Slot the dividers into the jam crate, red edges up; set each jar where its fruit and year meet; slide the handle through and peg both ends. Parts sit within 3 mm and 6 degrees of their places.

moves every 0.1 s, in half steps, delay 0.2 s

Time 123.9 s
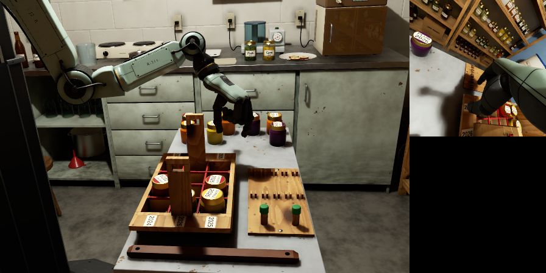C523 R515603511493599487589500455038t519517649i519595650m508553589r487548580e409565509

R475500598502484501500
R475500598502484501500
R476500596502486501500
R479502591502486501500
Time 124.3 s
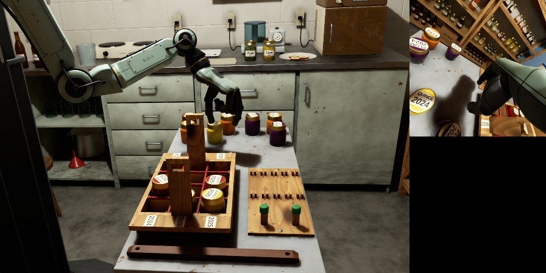C523 R510603530494599487593500464038t519517649i519595650m508553589r487548580e406565513

R481506583502488501500
R482510567503490499500
R486512552503492499500
R490514531502494501500
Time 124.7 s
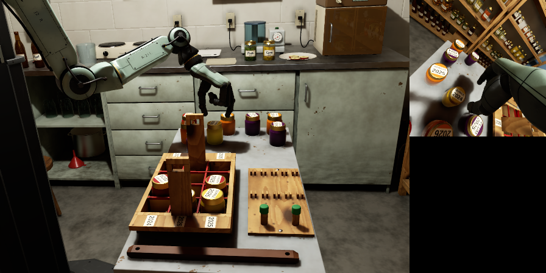C523 R506604550496599486596500474038t519517649i519595650m508553589r487548580e406565518

R497512514
hold
R500502500
hold
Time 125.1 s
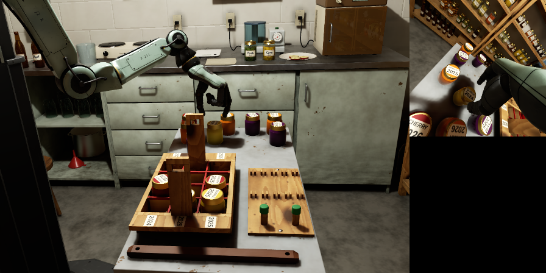C523 R504607556496599487597501477038t519517649i519595650m508553589r487548580e405565520

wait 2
R500510500
R500522500
R502532501498500499500
R502536501t500502500i500498500
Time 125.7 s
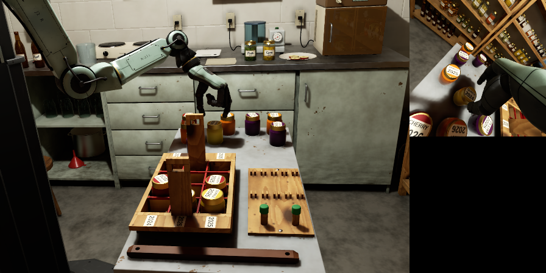C523 R504608556496599487597501477038t519517649i519595650m508553589r487548580e405565519

R500530500t500505500i500495500
R499518497t500505500
R501508498t500504500i500495500
Rt500504500i500496500
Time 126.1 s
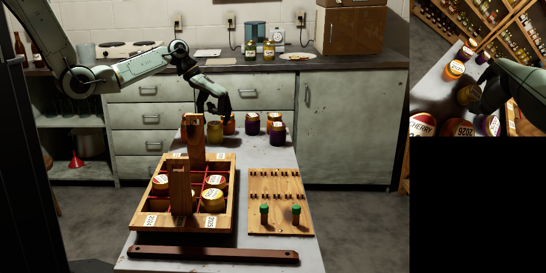C523 R504615556496599486597500477033t519520649i519592650m508553589r487548580e404565519

hold
Rt501513498i502486498m500500498r500501498
Rt502523495i503476495m500500496r500500496
Rt502528493i504472492
